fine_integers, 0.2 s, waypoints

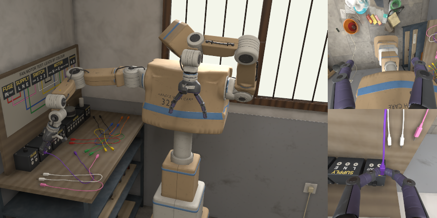R 294 -666 133, 4 -42 -91, 100 10 0, 5, tips 0 -11 145, 0 10 146. L 276 69 452, 0 0 -100, 0 -100 0, 126, tips 0 75 146, 0 -74 147. Base. Camera 1493 312 981, -89 -25 -38, -29 96 3
29417,-66558,13255,18708,20639,-4155,487,0,-1110,14509,0,1037,14624,27562,6904,45223,-31402,-19,37,12610,0,7457,14601,0,-7403,14656,0,0,0

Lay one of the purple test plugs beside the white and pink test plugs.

34475,-67129,10854,16078,22370,-3597,0,0,1990,12509,0,-3463,11024,27556,6870,45215,-31409,-17,29,12610,0,7456,14601,0,-7403,14656,0,-4,0
